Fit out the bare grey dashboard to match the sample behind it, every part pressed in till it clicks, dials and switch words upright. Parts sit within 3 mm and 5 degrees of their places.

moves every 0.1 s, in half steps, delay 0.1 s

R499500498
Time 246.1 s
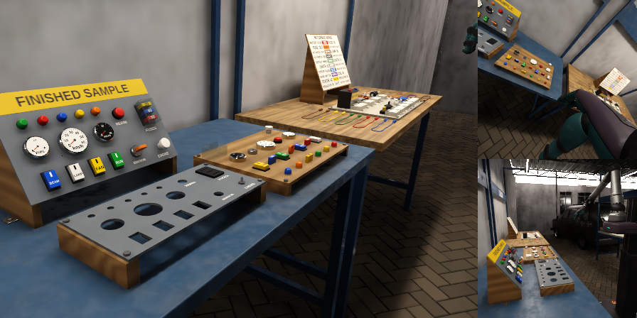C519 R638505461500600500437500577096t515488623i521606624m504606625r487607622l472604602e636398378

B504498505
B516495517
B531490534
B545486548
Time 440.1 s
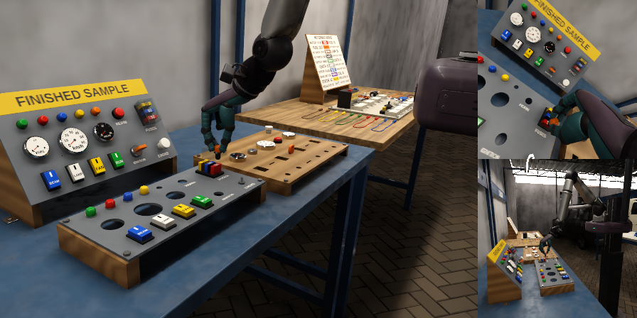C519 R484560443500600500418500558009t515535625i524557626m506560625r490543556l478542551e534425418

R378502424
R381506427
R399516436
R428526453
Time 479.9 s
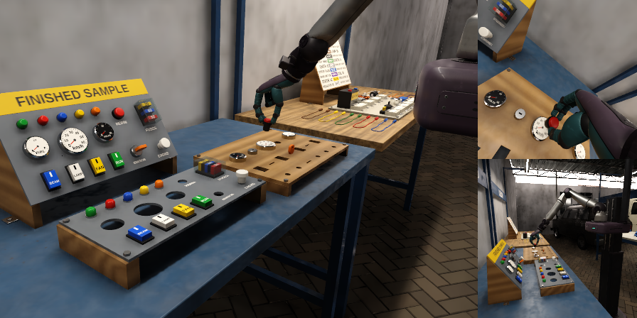C519 R517560510499600500418500557019t515528624i524563625m507562626r490542556l478542551e585438465

R420498367
R418498368
R418498368
R418498368
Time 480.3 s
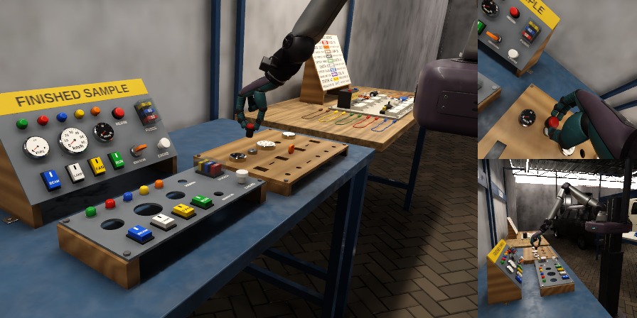C519 R504560490499600500418500557019t515528624i524563625m507562626r490542556l478541551e566431456

R418498368
R418498368e388482404
R418498368e394486397
R418498368e399492390
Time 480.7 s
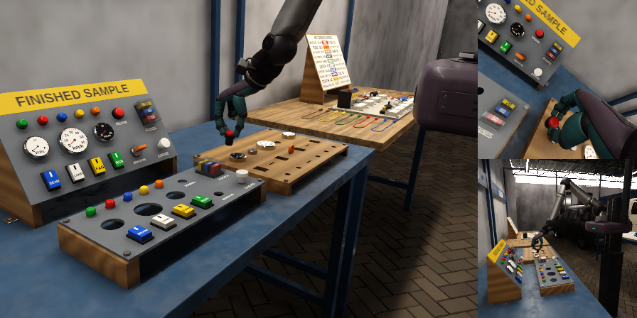C519 R491560470499600500418500557019t515528624i524563625m507562626r490542556l478541551e549428442

R419498370e406496380
R420504372e411504376
R422512373e416514373
R433526392e426526395
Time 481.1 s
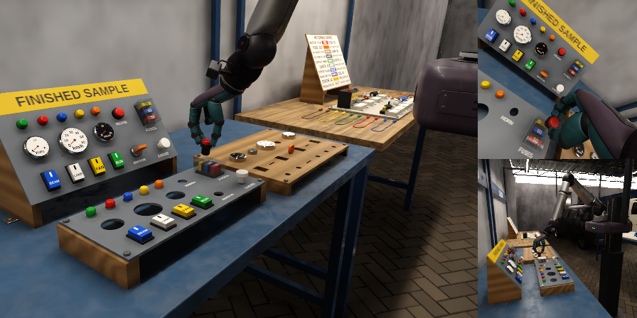C519 R480560453500600500418500558019t515528624i524563625m507562626r490542556l478541551e538427428

R453540420e441538432
R474544452e457540469
R488538479e473534493
R499526492e484524503
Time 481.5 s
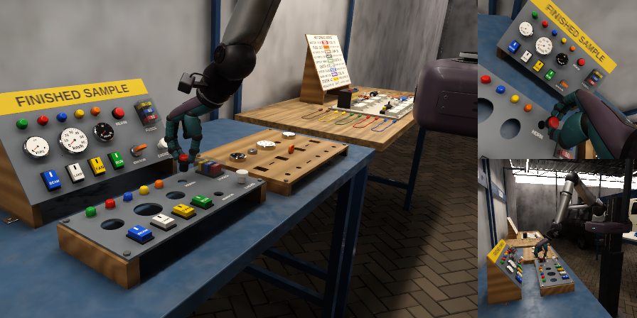C519 R470566438500600500418500558019t515528624i524563625m507562626r490542556l478541551e527433415

Re491516504
hold
hold
hold
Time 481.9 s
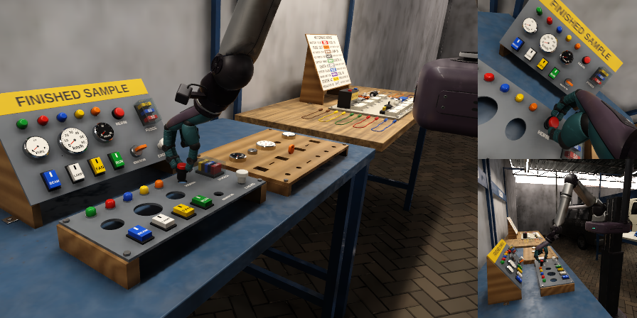C519 R470569437500600500418500557019t515528624i524563625m507562626r490542556l478541551e526435416

hold
hold
R503498503
R504498505
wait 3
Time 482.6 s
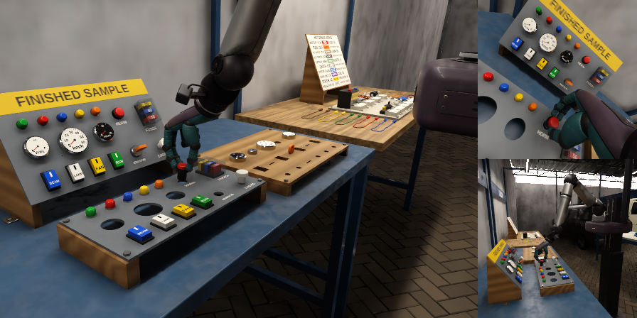C519 R470569438500600500418500557019t515528624i524563625m507562626r490542556l478541551e526435416

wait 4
R500504504493500490500
R497508508487500482500
R496514506487500482500
R497514503
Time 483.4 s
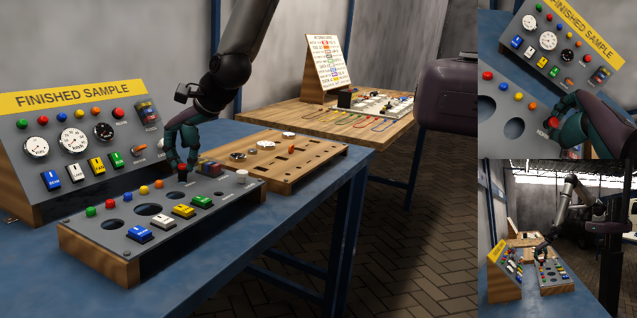C519 R470570438505600497418506557019t515528624i524563625m507562626r490542556l478541551e524436412

R501512502
R503506501499500498500
hold
hold
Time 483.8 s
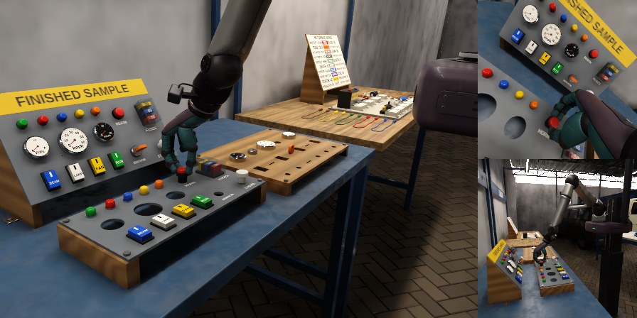C519 R470571438509599494419511557019t515528624i524563625m507562626r490542556l478541551e523437411

hold
R503506501
R503512501
R503516501
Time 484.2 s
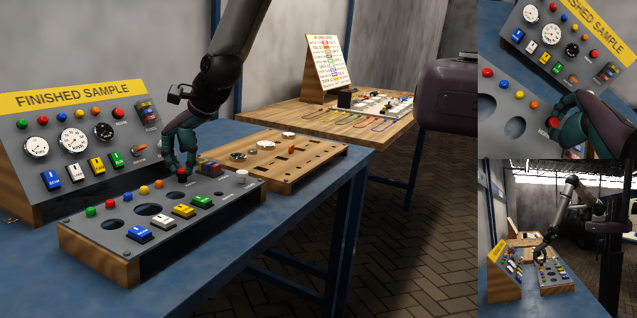C519 R469572438509599494419511557019t515528624i524563625m507562626r490542556l478541551e522438411

R503516501
R503512501
hold
hold
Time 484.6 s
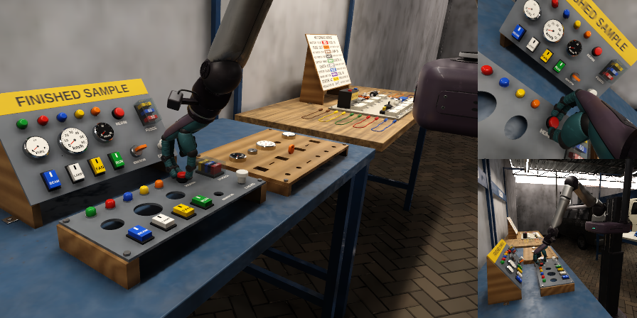C519 R469575438509599494419511557019t515528624i524563625m507562626r490542556l478541551e522440413

hold
hold
R503500501t501506499i499497499m500496499
Rt499500500i500499500m500499500
Rt500498500i500502500m500502500
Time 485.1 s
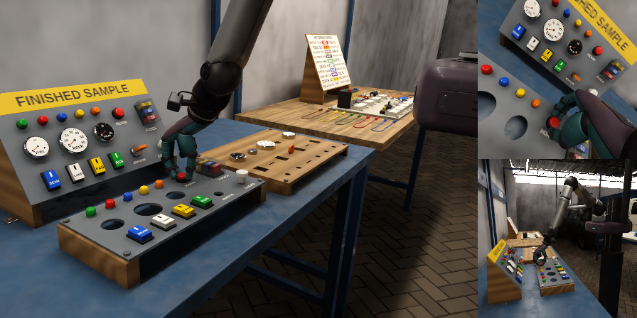C519 R469575438509599494419511557019t515528624i524563625m507562626r490542556l478541551e522440413

R503498501t500496500i500504500m500505500
R504488500t500493500i500509500m500512499r500499502l500499501
R503478501t500493500m500510499r500497503l501497503
R501470502t500497500m500505499r500498506l500498505
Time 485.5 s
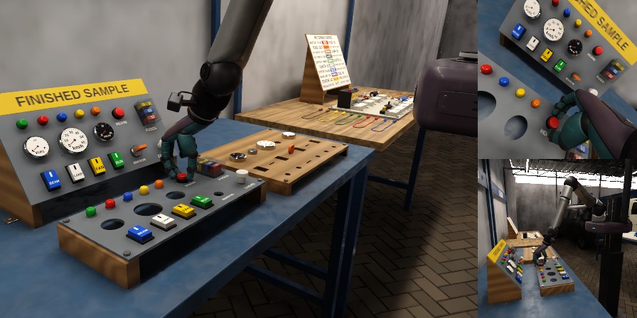C519 R469574438509599494419511557032t515522624i524569625m507570626r490542557l478541552e522439412

R495468504501500502500l500499503
R487478510507500510500t500501500r500500503l500500502
R477486517513500518500t500501500r500500502l501500502
R477494517r500500502e509510544
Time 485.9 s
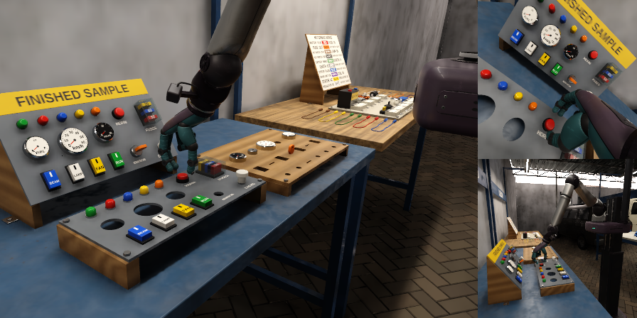C519 R468570439507600496418508557037t515521624i524572625m507573625r490540562l478539556e523437413

R482500515508500512500r500500502e504512533
R491504509r500500502l500500502
R497510503r500500502
R501516502l500500502
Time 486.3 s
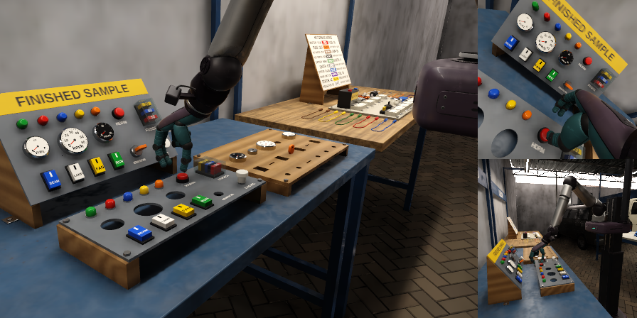C519 R465570442500600500418500557036t515521624i524572625m507573625r490540565l479539558e524439417

R503518501
R503518501
R504520500
hold
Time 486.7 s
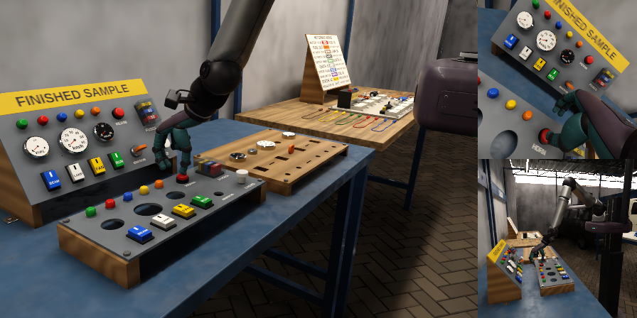C519 R464572442500600500418500558037t515521624i524572625m507573625r490540566l479539559e523440418

Rt500501500
Rt500502500
hold
Rt500502501
hold
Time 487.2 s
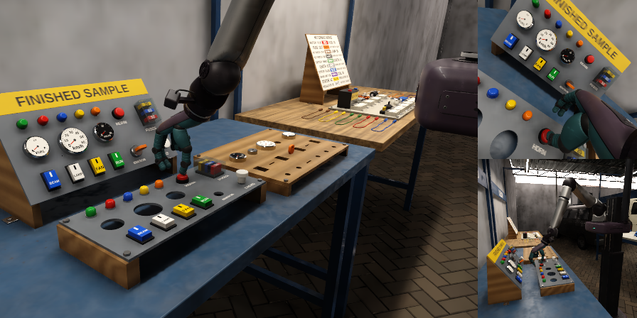C519 R464572442501600499418501558037t515520624i524572625m507573625r490540566l479539559e523440417

R504514498t500503501
R504504498
R504492500
R508480503
R512466512
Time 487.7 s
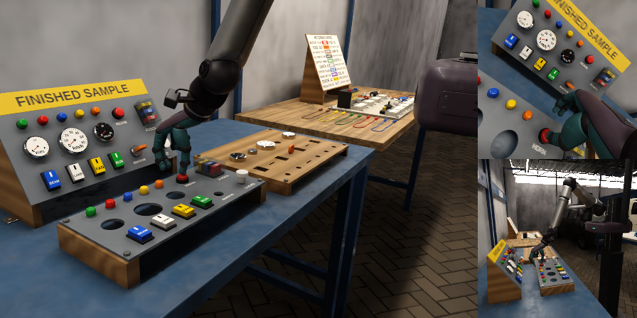C519 R465572442501600500418501557035t515522625i524572625m507573625r490540566l479539559e523439417

R531458534t499500500
R551460560t500499499
R570472587501500502500
R583482605t500499500
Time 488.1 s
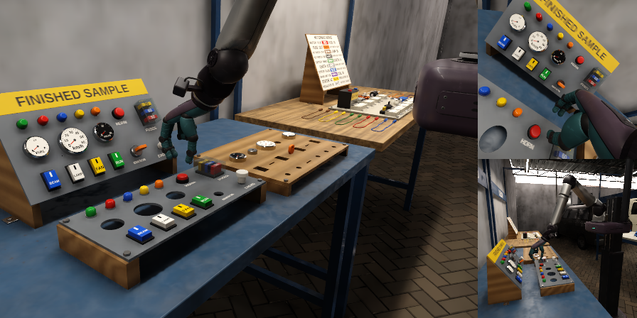C519 R470566449500600500418500557035t515522624i524572625m507573625r490540566l479539559e530434424

R587490614502500504500t500499500
R590496615
R590498615
R592500614
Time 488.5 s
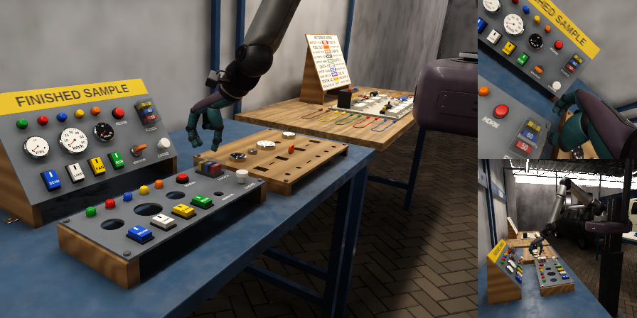C519 R484565467499600501418498557036t515522624i524572625m507573625r490540566l479539559e543433441

R592498616501500502500
R592500616
R591502617502500504500
R589510613
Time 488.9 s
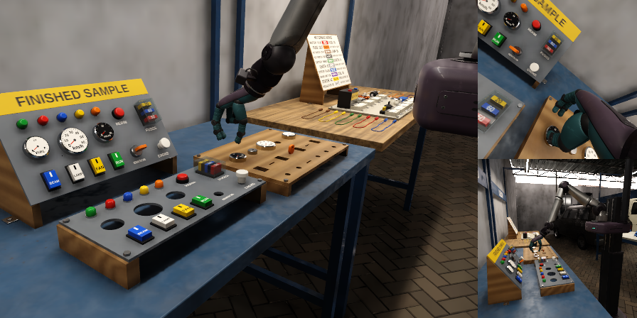C519 R497565484498600502418498557036t515521624i524572625m507573625r490540566l479539559e560435456

R584530607
R573550594
R552564566
R532568536
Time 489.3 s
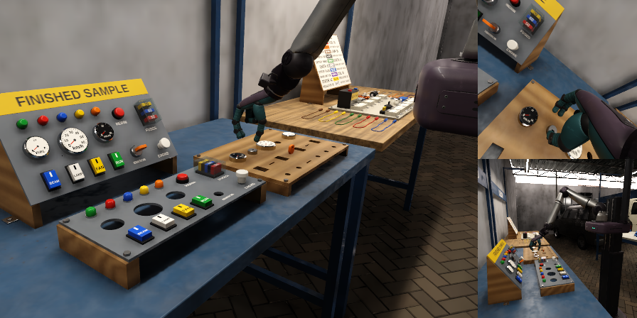C519 R509571500498600502418497557036t515521624i524572625m507573625r490540566l479539559e575444467

R513554514
R506538504
R502520499
hold
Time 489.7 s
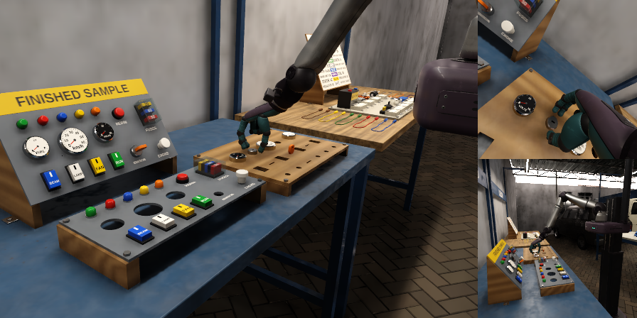C519 R511579502497600502418497557036t515521624i524572625m507573625r490540566l479539559e577451470

hold
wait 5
R498498496
hold
hold
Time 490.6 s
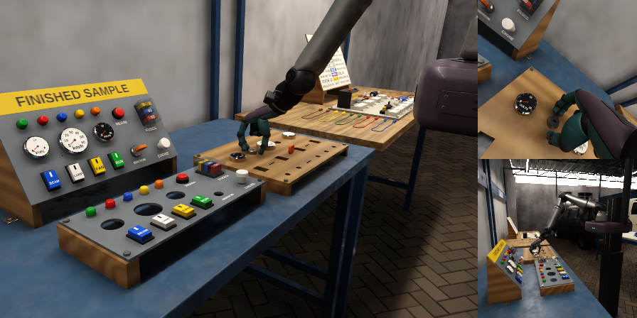C519 R511579502497600502418497557036t515521624i524572625m507573625r490540566l479539559e577452470

hold
hold
R502500499t500504500i500495500m500496500
hold
Rt500504500i500495500m500496500
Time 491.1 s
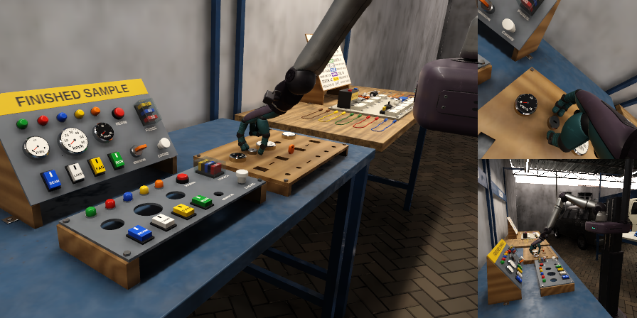C519 R510579502497600502418497557032t515523624i524570625m507571625r490540566l479539559e576452470

Rt500504500i500495500m500496500
Ri500495500m500496500
Rt500503500i500495500m500496500
Rt500499500i499500500m500495500
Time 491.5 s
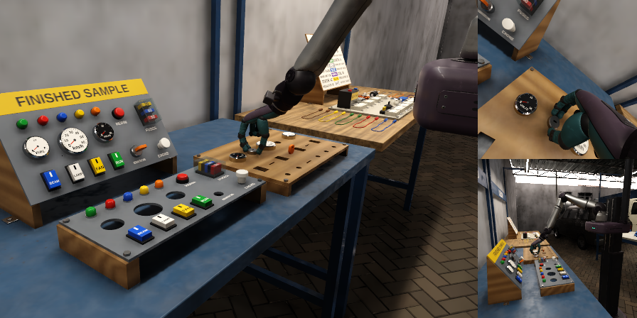C519 R510579502497600502418497557024t515527624i524565626m507566625r490540566l479539559e577452470

Rt500503499i499498499m500499499
Rt501509498i499496499m499498499r500501498l500500498
Rt501511498r500500497l501500497
R501496497t501509498i500496499
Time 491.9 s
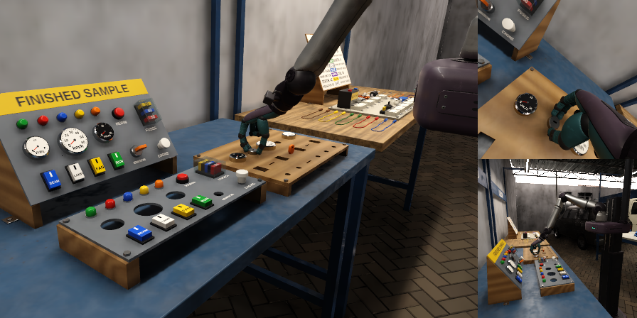C519 R510579502497600502418497557022t515527624i524564625m506565625r490540565l479539558e577452470

R501492497t500509498i500494499m500496499r500500497l501501497
R501484497i499494498r500500497
R501476497l500500498
R501464497t501509498r500500497l500500498
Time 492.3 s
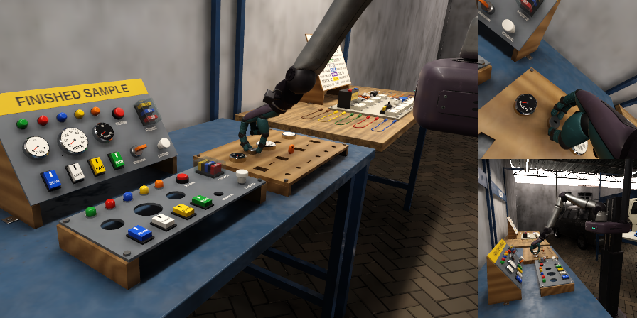C519 R510578502497600502418497557021t514528624i524564625m506565625r490540561l479540555e577450470

R501454497l500500498
R499438494t501510498r500501497l500501498
R497424484l500501498
R492420458m500496498
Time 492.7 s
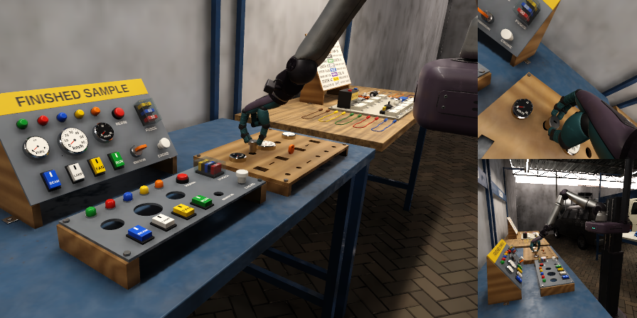C519 R510571501497600502418497557021t514528624i524564625m506565625r490541558l479540553e577446468

R482428422t502511497r499501499l500501499
R475446393i499493498m500495498e452428438
R471466373t502512496e436442437
R468482363t501512497r500501499e427454436
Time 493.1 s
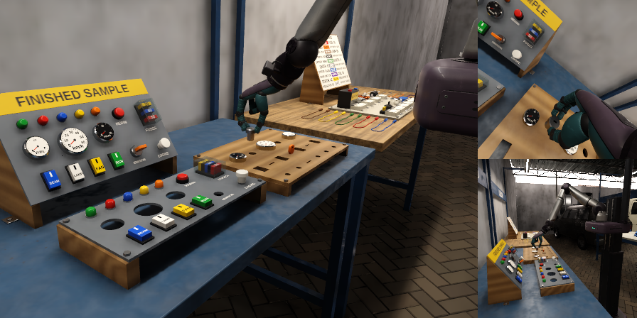C519 R507560490497600502418496557021t515528624i524564625m506565625r490542557l478541551e574434460

R467492359e420464435
R467496359r500501499
R469498358
R469498358
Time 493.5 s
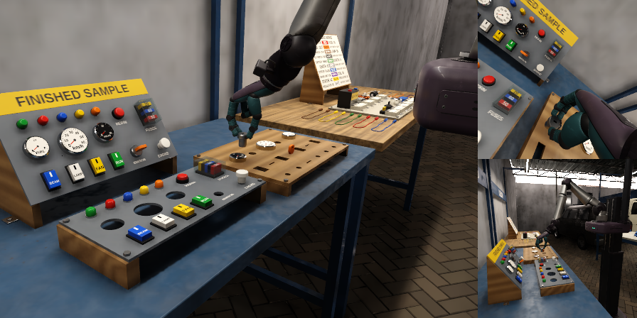C519 R501559466497600502418496557021t515528624i524564625m506565625r490542556l478541551e559426448

R469498358
R469498358
R469500358e427496421
R469506360e430504424
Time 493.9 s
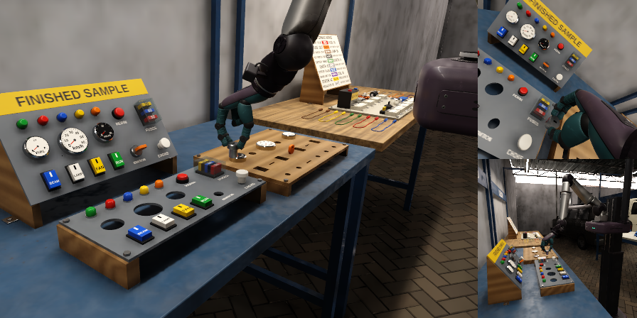C519 R496559447497600502418496558021t515528624i524564625m506565625r490543556l478541551e550425439

R469516365
R475528386
R483540420
R493542455
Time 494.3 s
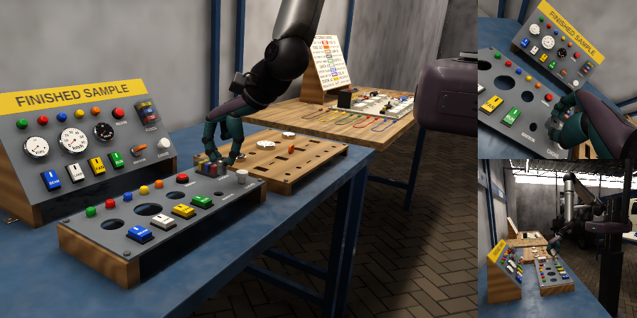C519 R491563425497600502418497557021t515528624i524564625m506565625r490543556l478541551e537428427

R498536481
R501524493
hold
hold
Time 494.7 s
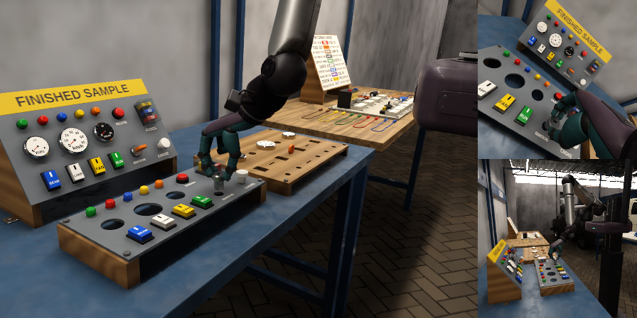C519 R490567423497600502418497558021t515528624i524564625m506565625r490543556l478541551e533432427

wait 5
R505498502
hold
hold
R503498503
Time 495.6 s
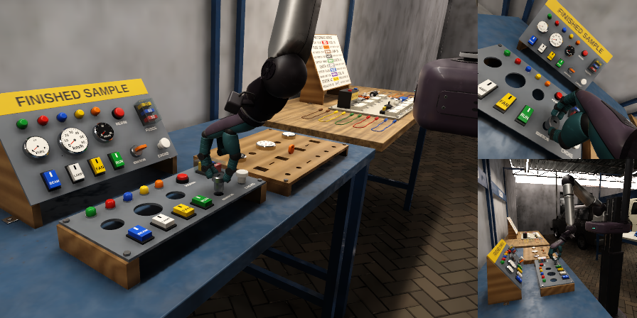C519 R490568423497600502418497557021t515528624i524564625m506565625r490543556l478541551e533433427

hold
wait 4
R502504499500502500500
R502510499
R502516499
